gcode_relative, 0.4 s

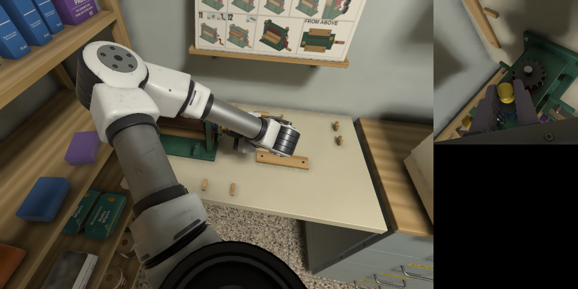R 723 68 125, 59 64 -49, -65 0 -76, 21. Base. Head 10 50. Camera 246 14 604, 64 12 -76, 18 -98 0

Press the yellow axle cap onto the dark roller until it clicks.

G91 G1 X0.0 Y4.9 Z0.1 A0.0 B0.0 C0.4 S0.0
